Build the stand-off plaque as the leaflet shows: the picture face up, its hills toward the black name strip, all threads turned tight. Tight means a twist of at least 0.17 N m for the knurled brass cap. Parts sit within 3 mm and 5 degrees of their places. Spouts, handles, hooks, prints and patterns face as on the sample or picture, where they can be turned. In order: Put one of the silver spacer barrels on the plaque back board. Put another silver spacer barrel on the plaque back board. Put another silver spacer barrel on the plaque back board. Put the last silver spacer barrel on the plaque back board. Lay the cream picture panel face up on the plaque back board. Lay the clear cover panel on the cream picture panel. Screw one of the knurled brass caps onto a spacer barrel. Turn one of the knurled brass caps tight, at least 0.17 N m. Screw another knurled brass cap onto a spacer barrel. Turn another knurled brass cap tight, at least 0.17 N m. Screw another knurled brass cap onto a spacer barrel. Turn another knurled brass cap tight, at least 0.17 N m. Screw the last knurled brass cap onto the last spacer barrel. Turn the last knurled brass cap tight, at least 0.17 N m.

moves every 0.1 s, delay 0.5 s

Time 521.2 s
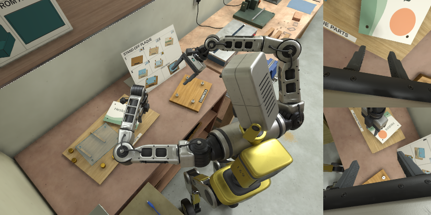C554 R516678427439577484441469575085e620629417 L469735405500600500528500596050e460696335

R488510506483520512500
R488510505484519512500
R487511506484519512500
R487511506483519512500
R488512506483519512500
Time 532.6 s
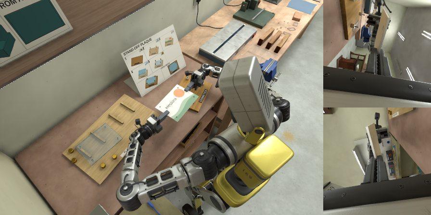C554 R530719438440500420500600500003e629718454 L505720404569499572500400499003e469698295

hold
R504501505 L500498500
R512500515
R518500523 L503500506501499499500
R521499526 L510504515500496500500e497504511
R522497528506500500474 L516507525500494500500e495508518
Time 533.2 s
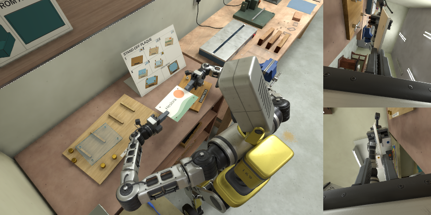C554 R530719438440501420500600501026e629717454 L505720403569501572501400501003e469697295

R524493531515500499500 L520510531500493500500e494512524
R527490533523499498500 L522511534500493500500
R529487536527499498500 L523510536501494500500
R526489533528499497500 L524509537501496499500
R518494524528499496500 L523508538501498499500
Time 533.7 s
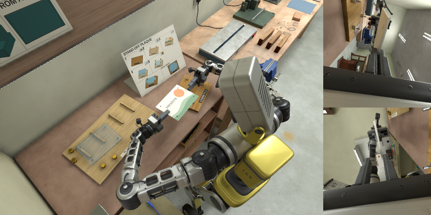C554 R536719446440501420500600500026e632716455 L507721406567502574501400501003e468698297

R509500514528500496500 L523508538501499500500
R504503508528501495500 L523508537501499500500
R503504506528502495500 L521509535501498499500
R501503506528502495500 L519510532
R501503505527501495500 L515513525
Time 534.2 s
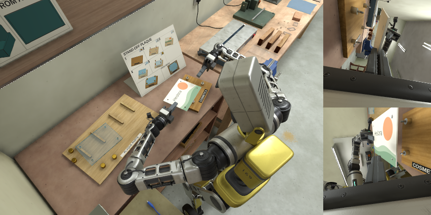C554 R550713464441533427503592539000e637703458 L518727425558503582501400503003e466708313

R501502505524501496500 L509515516
R501502503517501497500 L504513508
hold
R500500500502500500500
hold
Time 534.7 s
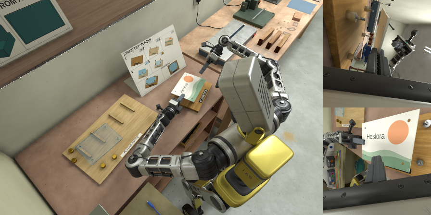C554 R553715470445570455511559580000e643694458 L530733444555504583501400504003e470719333

hold
hold
hold
R500501500 L500498500
hold
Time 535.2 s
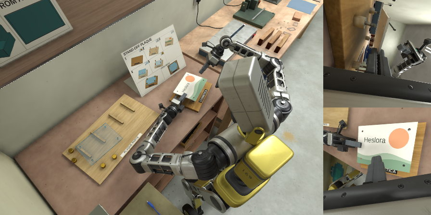C554 R553715471447581475514537592000e646691458 L532738449555504583501400503003e474723337

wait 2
L500502500502499500500
L500505499503499499500
L501506499
L500504500
L500503501500500500500
L500503500
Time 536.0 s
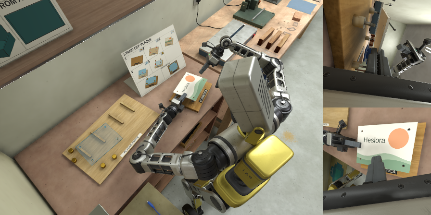C554 R553716471447581475514537592000e646691458 L532738448555504583501400503003e473723337

L500501500
hold
hold
hold
L500500500500500500500
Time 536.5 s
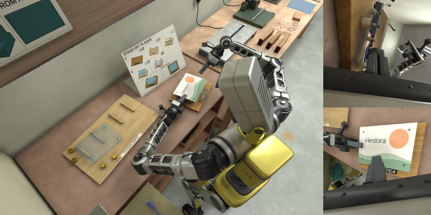C554 R553716471447581475514537592000e646691458 L532741448555503584501400502003e475726337

L500500500499500501500
L500501500499500501500
L500501500499500501500
hold
hold
hold
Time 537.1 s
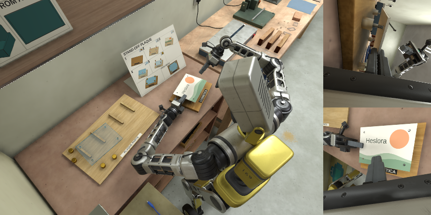C554 R553716471447581475514537592000e646691458 L532741448555504584502400503003e475726337

L500499500501500499511
hold
hold
L500500500
L500500500501500500513
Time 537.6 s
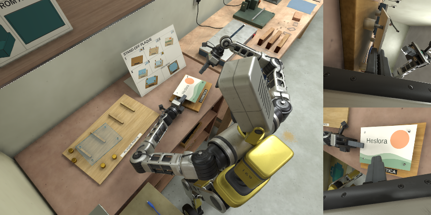C554 R553716471447581475514537592000e646691458 L532742449555507583504400506003e474724338

hold
hold
hold
L500499500500500500511
hold
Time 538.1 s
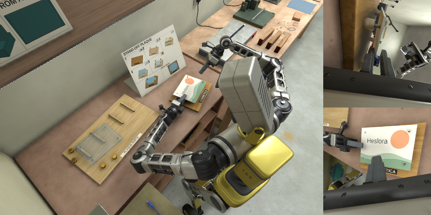C554 R553716471447581475514537592000e646691458 L532742449555506584503400506015e474724338

hold
hold
L498500497
L496500493
L493500488
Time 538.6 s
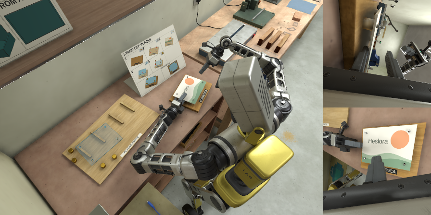C554 R553716471447581475514537592000e646691458 L532742449555506584503400505039e474725338

L490498484
L489490484499500500500
L491478487498500501500
L494470491497501501500
L496469494497501501500
L497477496
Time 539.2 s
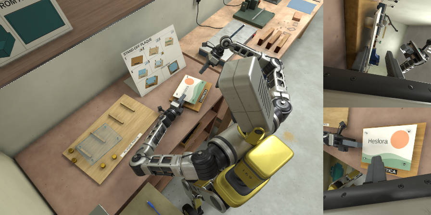C554 R553716471447581475514537592000e646691458 L530742445555506584503400505039e473724335

L499489498
hold
hold
hold
L500500500
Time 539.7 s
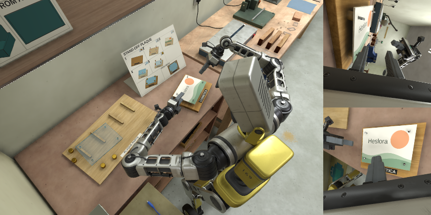C554 R553716471447581475514537592000e646691458 L526729439555510583505400509039e467712329

hold
L500501500
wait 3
L486502491498498499517
L471504480497496499540
L459505472496495498527
L456506468496494497507
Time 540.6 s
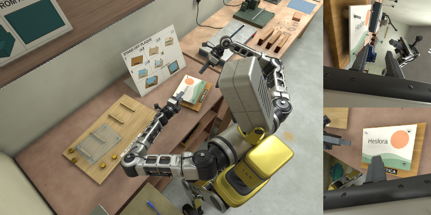C554 R553716471447581475514537592000e646691458 L526728439555510583505401509039e466709329

L454506467496494497500
L454505466496494497500e503479460
L454504465497494497500
L455503464498493498500
L456503463498493498500
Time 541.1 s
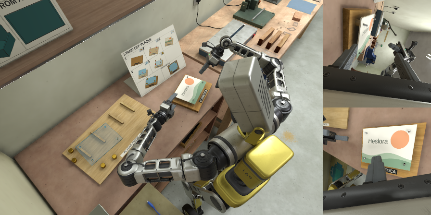C554 R553716471447581475513537592000e646691458 L513730430550513586502401514086e465705319

L457502463498493498500
L458501462498493498500
L458500461499492498500
L458498461499490499500
L457498461499487500500
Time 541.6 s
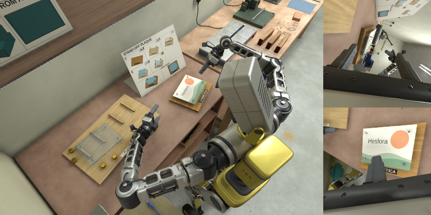C554 R553716471447581475514537592000e646691458 L489732411540515590495402519086e468696297

L455497461500483501500
L455495461500479503500
L455495461499477503500
L455494460499477503500e524496476
L454494459499478503500
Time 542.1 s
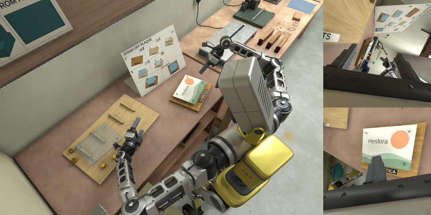C554 R553716471447581475514537592000e646691458 L466732390525517595488403520086e476691280

L456494459500479503500
L461496464500481503500
L468496471500484502500
L482498483499491501500
L494499494
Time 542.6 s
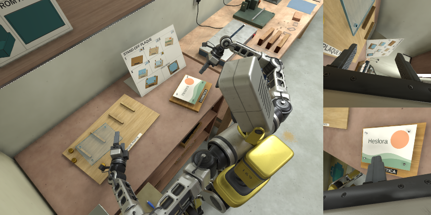C554 R553715471447581475514537592000e646691458 L442729368486518597486402516086e488685266

hold
hold
L499511504
L497522508
R499500500 L496527509
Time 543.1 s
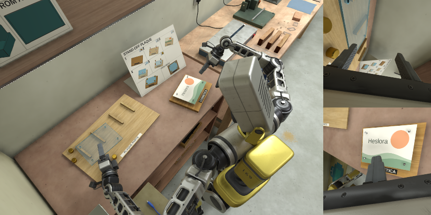C554 R553716471447581475514537592000e646691458 L427727353461518590486402513086e496686260

L496525509
L496515511
L494506514
L494501515500499500500
L494500513
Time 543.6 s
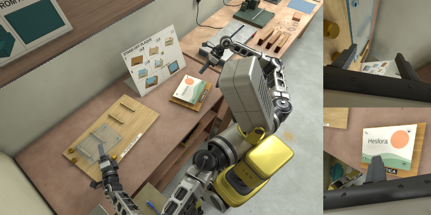C554 R553716471447581475514537592000e646691458 L426733355461518590486402513086e494688261

L496500508
L499501503500500500460
L500500500499500499460
L501499500498500497460
L501498500497500496460
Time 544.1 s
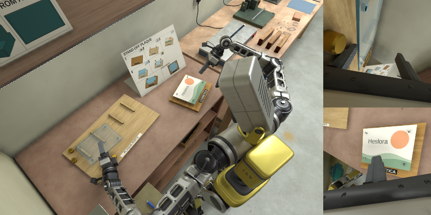C554 R553716471447581475514537592000e646691458 L423739361461518590486402513086e488693266

L501499499497500497460
L500499499498500498487
hold
hold
hold
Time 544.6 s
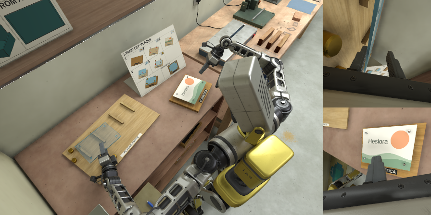C554 R553716471447581475514537592000e646691458 L422739363461521590483403515028e486692268

L501484499501500502500
L502469499502500503500
L503459498504500504500
L503457497504500504500
L503455497504500504500
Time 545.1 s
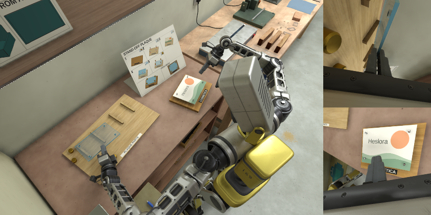C554 R553716471447581475514537592000e646691458 L422739363461524589480404518004e486691268

L503456498504500504500
L504457501505500504500
L507458507505500504500
L512463521504498503500
L518470535502496502500
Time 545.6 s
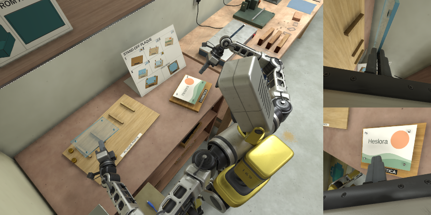C554 R553716471447581475514537592000e646691458 L424722362460520590484402515004e491686264

L522476543502496502500
L523478545502496502500
L523479545502496502500
L524481545501497502500
L529488542501497502500
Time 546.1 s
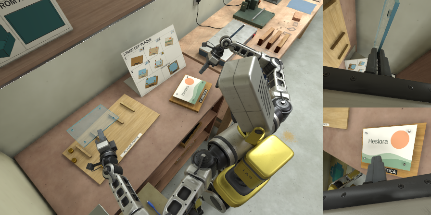C554 R553716471447581475514537592000e646691458 L428702368457513589489401509004e494681261

L535497538502497502500
L541504532502498502500
L544510528502499502500
L545514526
L545516525501500501500
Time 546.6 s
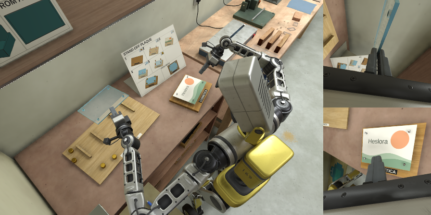C554 R553716471447581475514537592000e646691458 L440692392450512586490401508004e482689272

L545517525501499502500
L546517525
L546516525501499501500
L545515525501499501500
L545516525501499502500
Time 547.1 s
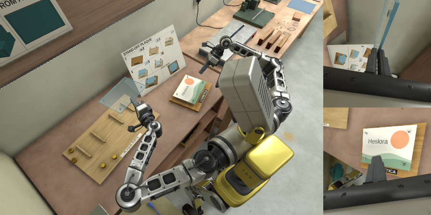C554 R553716471447581475514537592000e646691458 L460696407446509584492400505004e470689291

L546516525e514519567
L546516525501500502500e522518565
L546516525502499502500e527519561
L546517524e533520555
L546516524501500501500e537518549
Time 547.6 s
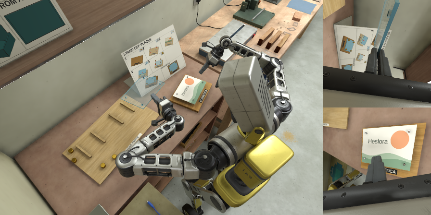C554 R553716471447581475514537592000e646691458 L487706422443508582493400504004e464696325

L546516525501499502500e540517545
L546516525e543516540
L546516525501500502500e545514535
L546516524501499501500e546513530
L546515524501499501500e549512526
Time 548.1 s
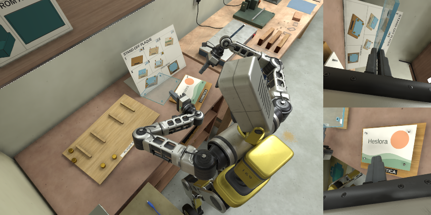C554 R553716471447581475514537592000e646691458 L508715434441506581495400503004e475707358

L546516524501499502500e550511522
L543518523e549517514
L539520520501500501500e547525504
L527521514501500501500e536527496
L515521507e523523492
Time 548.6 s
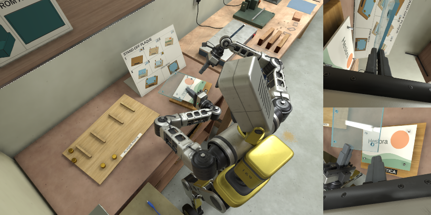C554 R553716471447581475514537592000e646691458 L535725449439504579496400502004e499716379

L505513503
L501504501
hold
hold
L500503499
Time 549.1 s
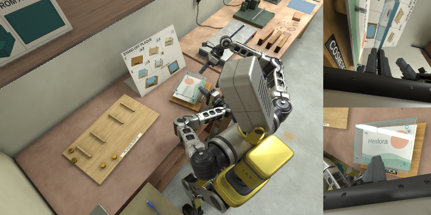C554 R553716471447581475514537592000e646691458 L553734458437502578497400501004e523726385

L500506499500499501500e504508496
L499506500e505510494
L500504500e504508495
L500503500
L500504500500500500500
hold
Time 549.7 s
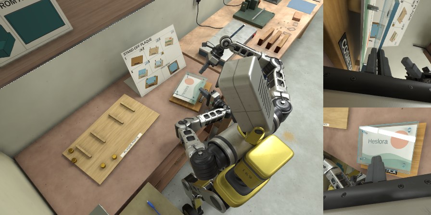C554 R553716471447581475514537592000e646691458 L555738459438503578497400501004e525729383

hold
hold
L500500500500500500500
L500500500500500499500
L500500499500500499500
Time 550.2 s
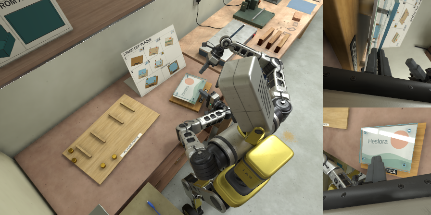C554 R553716471447581475514537592000e646691458 L555741459437504577497400502004e527733381

L500500499500500499500
hold
L500499500
hold
hold
L500497500500500500510
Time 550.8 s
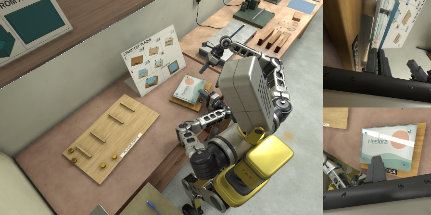C554 R553716471447581475514537592000e646691458 L554742459437506577494400503004e527733381

L501494500499500499509
L502497500498500496500
L504501500497500492500
L504502499494500488500
L504501499492500485500
L503501499492500484500
L503501499492501483500
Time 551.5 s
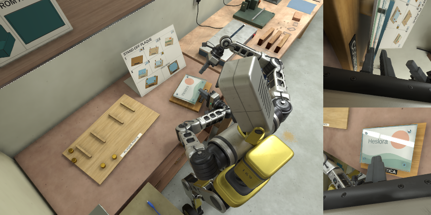C554 R553716471447581475514537592000e646691458 L554741459437508577493400504013e527733381

L502501499491501483500
L501501499491500484500
L500502499492499485500
L501502499494500487500
L502503499496500492500
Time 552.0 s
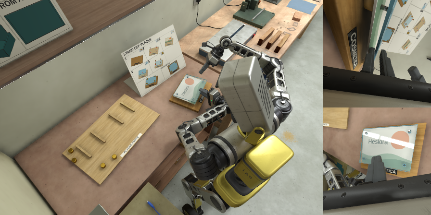C554 R553716471447581475514537592000e646691458 L556741459441530575471405514013e528734380

L501501499498500496500
L501501499
L501501499
L502502499
L503501499
